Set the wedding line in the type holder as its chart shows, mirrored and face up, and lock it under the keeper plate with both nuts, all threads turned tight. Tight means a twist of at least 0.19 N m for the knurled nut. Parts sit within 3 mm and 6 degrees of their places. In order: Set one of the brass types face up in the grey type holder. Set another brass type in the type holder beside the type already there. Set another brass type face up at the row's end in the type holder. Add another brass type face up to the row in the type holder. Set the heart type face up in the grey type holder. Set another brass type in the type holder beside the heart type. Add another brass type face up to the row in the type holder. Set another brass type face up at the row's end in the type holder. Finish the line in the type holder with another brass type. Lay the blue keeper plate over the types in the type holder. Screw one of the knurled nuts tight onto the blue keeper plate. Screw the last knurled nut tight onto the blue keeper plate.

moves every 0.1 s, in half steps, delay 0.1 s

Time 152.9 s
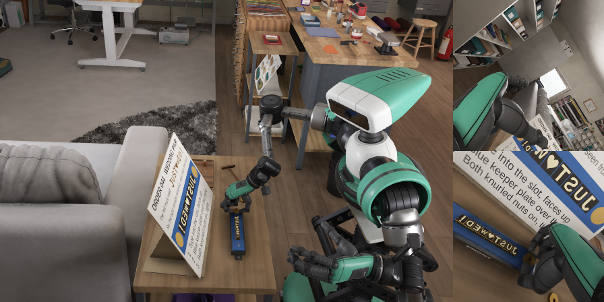C533 R521752538500600499400500499013t518526608i518564608m506544567r490541560l478540554e555691623 L555664418430488571571499570096t515512623i521394624m504394625r487393622l472396602e642740434

R531500496
R527498513t500501499i500501500m500500501r500500501l500500501e506494513
R507498526m500499504r500500502l500499502
R502502536t500501500
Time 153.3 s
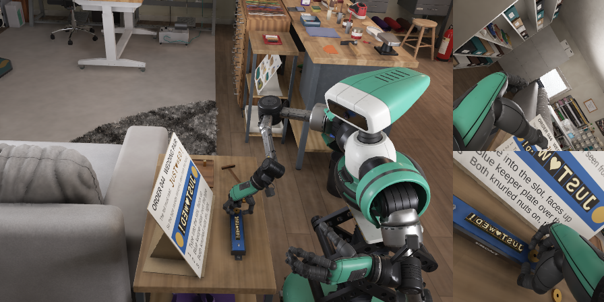C533 R524752537500600499400500499015t518527606i518570609m506544567r490541560l478540554e555691622 L554664418430488570571499570096t515512623i521394624m504394625r487393622l472396602e642740434

R503502534i499495498m500500503r500500502l500500502
R486502520l500500502
R467500505i500495498
R474500488m500500501r500499502
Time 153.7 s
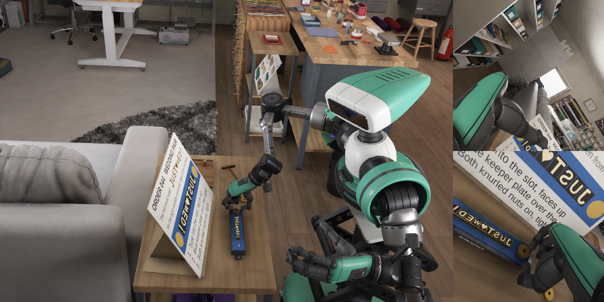C533 R522752543500600499400500500012t518527607i517566608m506544571r490541562l478540557e558691628 L554664419430488571571499570096t515512623i521394624m504394625r487393622l472396602e642740435

R495500476i500501500m500500502r500500502l501500501
R498500467t503503499r500500502
R495502464m500500501e484500466
R511500477t505504498e490496480
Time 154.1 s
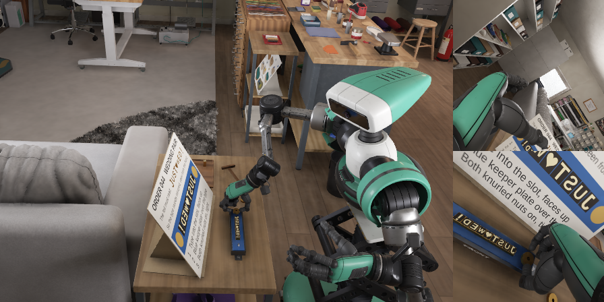C533 R521752538501600499400501499015t515525608i517566607m506544573r490541564l479540558e556691624 L555664419430488571571499570096t515512623i521394624m504394625r487393622l472396602e642740435

R530500495
R526498514t501502499l500500501
R507498526t499500500m500500501r500500501
R502502536i500497499
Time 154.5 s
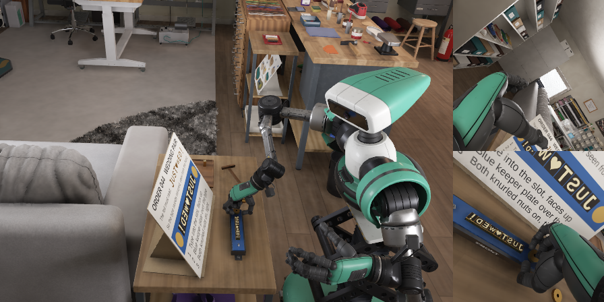C533 R524752537500600499400500499013t519529606i518570609m506544573r490541565l479540558e555691622 L554664418430488570571499570096t515512623i521394624m504394625r487393622l472396602e642740435

R503502534i500495499
R486502520i500494499
R466500503i500494499
R474500486t500499500i500498499
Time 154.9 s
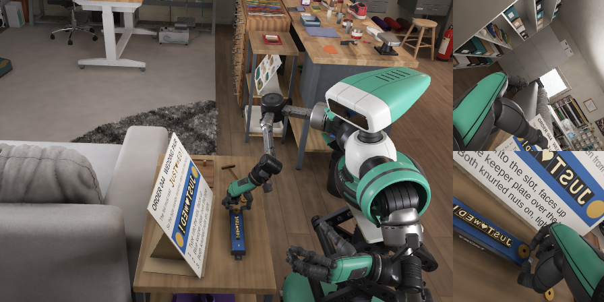C533 R522752543500600499400500500011t518528606i517566608m506544574r490541566l479540559e558691628 L554664419430488571571499570096t515512623i521394624m504394625r487393622l472396602e642740435

R495500476i500501500e487496477
R498500467t503502499
R494500466t505503499
R510498475t505504498
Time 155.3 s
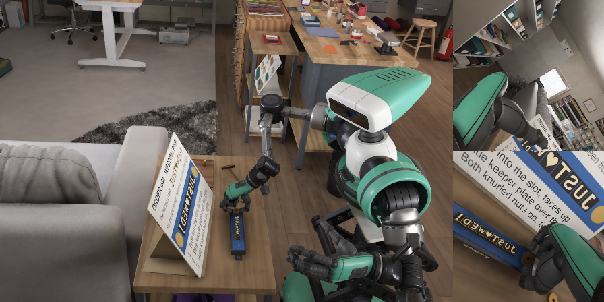C533 R521752538501600499400501499014t515525608i518566608m506544574r490541566l479540559e556691624 L555664419430488571571499570096t515512623i521394624m504394625r487393622l472396602e642740435

R530498495
R526500514t501502499
R507500526t499499500l500499501
R503502534502500499500m500500501
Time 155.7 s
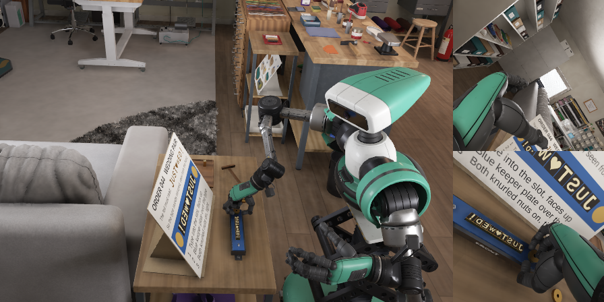C533 R524752537500600499400500499012t519529606i518569609m506544574r490541566l479540559e555691622 L554664418430488570571499570096t515512623i521394624m504394625r487393622l472396602e642740435

R505502533i500495499
R487502522e507492517
R467500505i500494498e500492500
R473498487i500498499e492496485
